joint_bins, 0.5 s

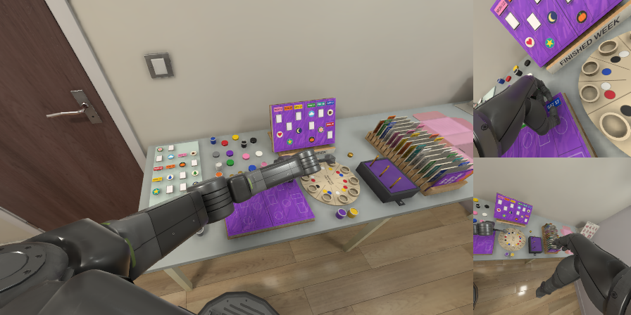R joints 6 132 31 99 123 -77 28, 366 -320 582, 0 0 -100, 100 0 0, 96, tips 15 -12 123, 21 106 124, 4 106 125, -13 107 122, -28 104 102. L joints 54 -6 -58 49 5 -80 81, 598 9 21, -2 -1 -100, -85 -53 2, 5, tips 18 -32 107, 18 -60 108, 7 -44 68, -10 -41 61, -21 -41 55. Torso joints 331. Base. Head 20 46. Camera 75 25 644, 64 24 -72, 35 -94 -1

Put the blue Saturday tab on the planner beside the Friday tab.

128 128 128 128 128 128 128 255 128 128 128 128 128 128 128 128 128 128 128 128 128 128 128 127 129 128 131 128 127 128 5 128 128 128 128 128 128 128 128 128 128 128 128 128 128 128 128 128 128 128 128 128
